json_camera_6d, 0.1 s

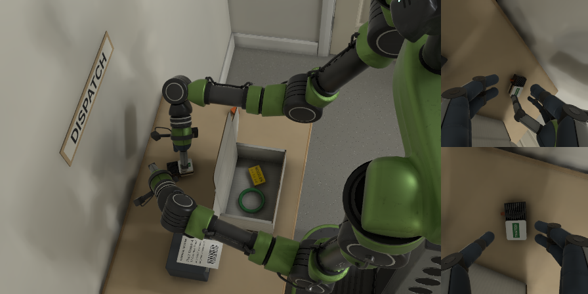R -115 34 1704, -5 60 80, -18 -80 58, 63, tips 0 -41 145, 12 40 147, -12 40 146. L -163 106 1591, -13 6 99, -46 -89 -1, 50, tips 0 34 145, 12 -33 146, -12 -33 146. Base. Camera 2437, -9 -47 -88
{"right": {"position": [-0.115, 0.034, 1.704], "rotation": [-0.983, 0.113, -0.146, -0.178, -0.795, 0.580], "gripper": 0.063, "thumb": [0.000, -0.041, 0.145], "index": [0.012, 0.040, 0.147], "middle": [-0.012, 0.040, 0.146]}, "left": {"position": [-0.163, 0.106, 1.591], "rotation": [-0.880, 0.452, -0.144, -0.456, -0.890, -0.011], "gripper": 0.050, "thumb": [0.000, 0.034, 0.145], "index": [0.012, -0.033, 0.146], "middle": [-0.012, -0.033, 0.146]}, "base": [0.000, 0.000, 0.000]}

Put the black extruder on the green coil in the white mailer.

{"right": {"position": [-0.115, 0.037, 1.708], "rotation": [-0.981, 0.118, -0.156, -0.187, -0.795, 0.576], "gripper": 0.064, "thumb": [0.000, -0.041, 0.145], "index": [0.012, 0.040, 0.147], "middle": [-0.012, 0.040, 0.146]}, "left": {"position": [-0.162, 0.106, 1.591], "rotation": [-0.880, 0.452, -0.144, -0.455, -0.890, -0.011], "gripper": 0.050, "thumb": [0.000, 0.034, 0.145], "index": [0.012, -0.033, 0.146], "middle": [-0.012, -0.033, 0.146]}, "base": [0.000, 0.000, 0.000]}
